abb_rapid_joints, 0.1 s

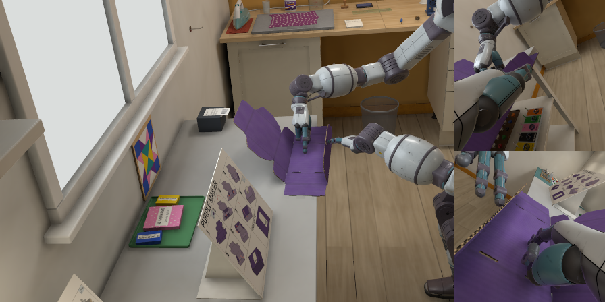R joints 41 31 -35 86 79 -71 -61, 654 -109 822, 2 14 -99, 13 98 15, 0, tips 44 96 118, 40 137 150, 7 50 81. L joints 12 38 -27 121 54 -54 -27, 468 78 829, 11 -18 -98, -47 86 -21, 33, tips 72 -128 92, 37 -173 125, 3 -189 126. Torso joints 549. Base. Camera 580 1923 1941, 17 -86 -48, -98 -13 -11
T_ROB_R: MoveAbsJ [40.7,30.7,-34.8,85.9,79.0,-70.6,-60.6], vmax, fine, tool0;
T_ROB_R: g_MoveTo 0.0;
T_ROB_R: Set_thumb [44.1,95.6,117.5];
T_ROB_R: Set_index [40.5,136.8,149.7];
T_ROB_R: Set_middle [7.4,49.8,80.5];
T_ROB_L: MoveAbsJ [11.9,37.7,-27.2,120.7,54.2,-54.5,-27.3], vmax, fine, tool0;
T_ROB_L: g_MoveTo 32.8;
T_ROB_L: Set_thumb [71.9,-127.8,91.7];
T_ROB_L: Set_index [37.0,-172.9,125.1];
T_ROB_L: Set_middle [3.4,-189.2,126.5];
Set_torso [549.2];
Set_base [0.0,0.0,0.0];

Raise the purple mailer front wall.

T_ROB_R: MoveAbsJ [41.4,30.7,-36.5,85.8,76.4,-71.3,-59.9], vmax, fine, tool0;
T_ROB_R: Set_thumb [44.4,95.4,117.7];
T_ROB_R: Set_index [42.1,120.4,154.8];
T_ROB_R: Set_middle [7.4,49.8,80.4];
T_ROB_L: MoveAbsJ [8.2,39.7,-26.2,123.8,53.2,-53.6,-26.4], vmax, fine, tool0;
T_ROB_L: g_MoveTo 31.7;
T_ROB_L: Set_thumb [72.0,-127.8,91.8];
T_ROB_L: Set_index [37.6,-175.7,121.2];
T_ROB_L: Set_middle [3.4,-188.0,127.7];
Set_base [0.0,-0.2,0.0];
